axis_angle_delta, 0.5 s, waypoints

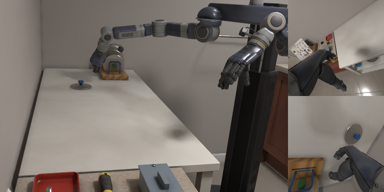R 317 -766 100, -55 -64 -54, 64 10 -77, 51, tips 15 13 125, 24 79 125, 6 79 126, -10 40 66, -22 40 59. L 455 181 238, 0 0 -100, -95 30 0, 96, tips 15 12 123, 21 -106 124, 4 -106 125, -13 -107 122, -28 -104 102. Base. Camera 1423 698 487, -68 -67 -29, -71 70 7

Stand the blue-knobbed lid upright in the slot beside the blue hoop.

right position: 10.1 2.2 -1.1; rotation: 0.23 -0.89 -0.40 35.8; gripper: 4.7; thumb: 0.0 0.3 0.0; index: 0.0 -0.2 0.0; middle: 0.0 -0.1 0.0; ring: -0.1 0.0 0.0; little: 0.0 0.0 0.0
left position: 0.0 0.0 0.0
base: 0.0 0.0 0.0
